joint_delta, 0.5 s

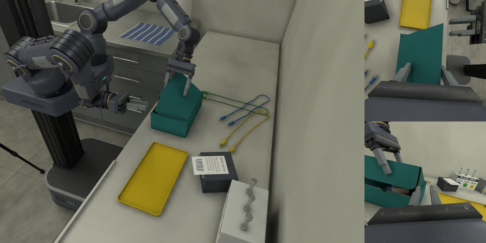R joints 9 63 3 135 -17 -102 137, 485 -133 128, 98 17 -2, 17 -95 26, 23. L joints 4 56 29 72 -19 58 114, 567 1 144, -5 -47 -88, -100 1 4, 76. Torso joints 586. Base. Camera 838 -819 720, -21 73 -66, 95 32 6

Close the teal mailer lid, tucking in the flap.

R514369348408284700522502 L508454475644448302503506 B500500500
